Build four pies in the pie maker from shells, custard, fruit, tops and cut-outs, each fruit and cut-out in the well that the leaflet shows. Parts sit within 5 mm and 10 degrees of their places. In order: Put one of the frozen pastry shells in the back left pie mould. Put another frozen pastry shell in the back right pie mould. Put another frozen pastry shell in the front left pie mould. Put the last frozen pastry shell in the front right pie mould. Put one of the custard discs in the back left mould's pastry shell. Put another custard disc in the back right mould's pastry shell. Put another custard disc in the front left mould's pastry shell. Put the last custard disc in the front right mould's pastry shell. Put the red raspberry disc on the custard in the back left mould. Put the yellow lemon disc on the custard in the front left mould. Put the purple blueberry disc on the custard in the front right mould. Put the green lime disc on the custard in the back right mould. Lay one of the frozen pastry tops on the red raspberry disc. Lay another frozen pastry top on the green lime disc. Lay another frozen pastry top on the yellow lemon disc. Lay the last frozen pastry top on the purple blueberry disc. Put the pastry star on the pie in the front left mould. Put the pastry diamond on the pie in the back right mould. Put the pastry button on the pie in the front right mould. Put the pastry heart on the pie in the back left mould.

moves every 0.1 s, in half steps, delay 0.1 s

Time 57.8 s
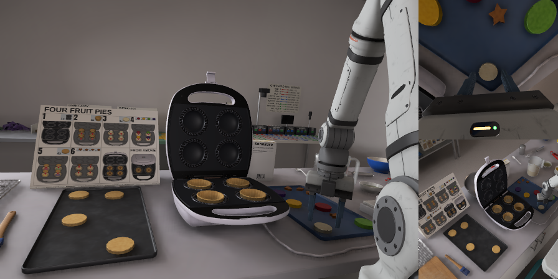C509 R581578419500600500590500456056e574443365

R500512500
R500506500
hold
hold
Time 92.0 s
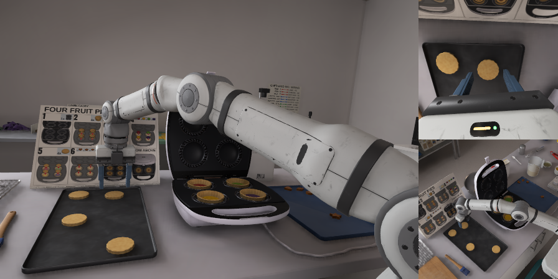C509 R430573453498600506590500543067e499501387

R501498502
hold
hold
R500512500
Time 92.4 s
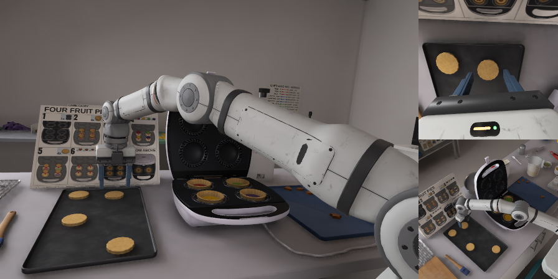C509 R430573453497600506590500543067e499501387

R498524501
R499530503
R499524503501500502500
R502518499
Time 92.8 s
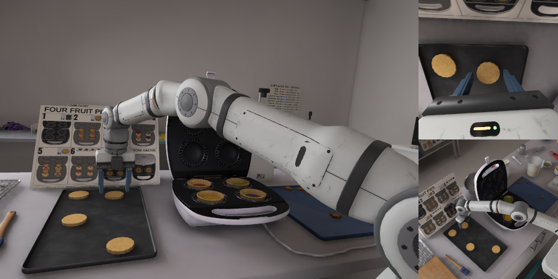C509 R430578453497600506590500543067e499503387

R502510499
R500506500
hold
hold
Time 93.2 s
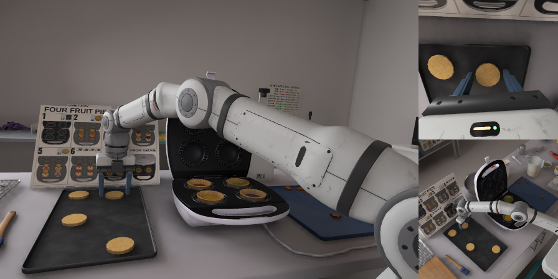C509 R430580453497600507590500543067e499504387

R499498498500500500486
hold
R500500500
hold
hold
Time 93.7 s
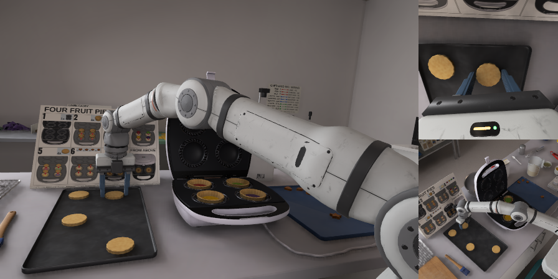C509 R430580453497600507590500543055e498504387

R502500499500500500496
hold
hold
hold
R500482500
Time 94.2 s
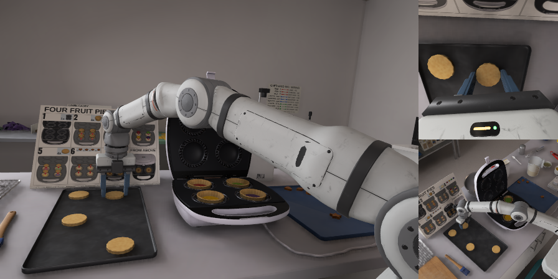C509 R430580453497600507590500543055e499504387

R505460497
R521436493
R543426486
R574434477499502498500
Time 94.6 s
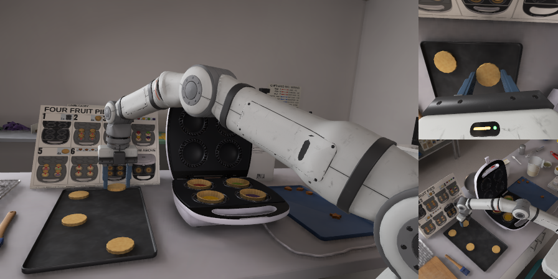C509 R433571452496600507590500543055e500498386

R598454468
R614470466499502498500
R618478471500502500500
R621482481
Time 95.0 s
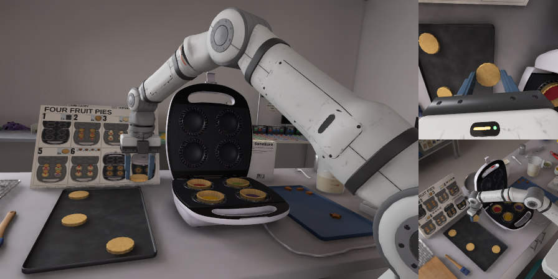C509 R454562446497600507591500542055e513474380

R623484489499502498500
R623486500
R619486507499502498500
R606490511
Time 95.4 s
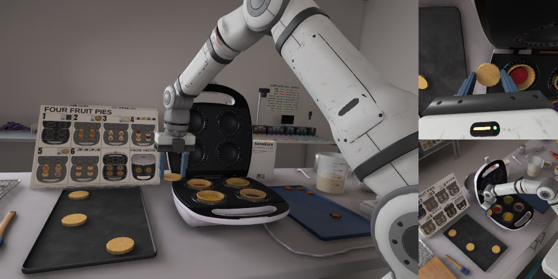C509 R479559445497600507591500541055e527459375

R590494511
R561504508
R536512503
R514510501
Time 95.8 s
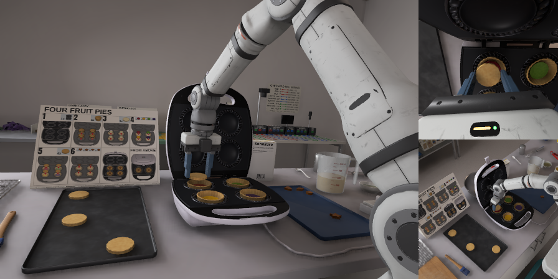C509 R495559447497600506591500541055e537454374

R505504502502502499500
hold
R499500498500500500500
hold
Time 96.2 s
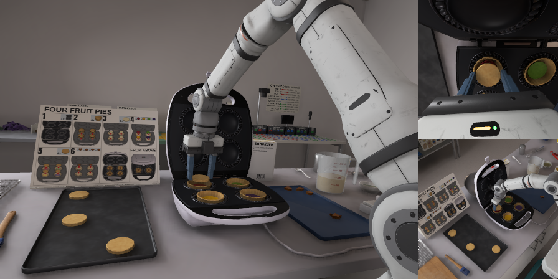C509 R497560447498600507592500540055e538454375

R500500500
hold
R501506502
R499512503
R499514503
R500510500500500500512
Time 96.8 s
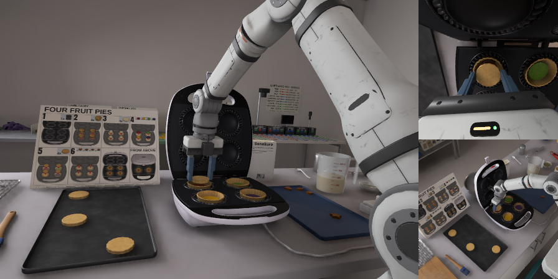C509 R497561447498600506592500540055e537455375

R502506499
hold
R500500500
hold
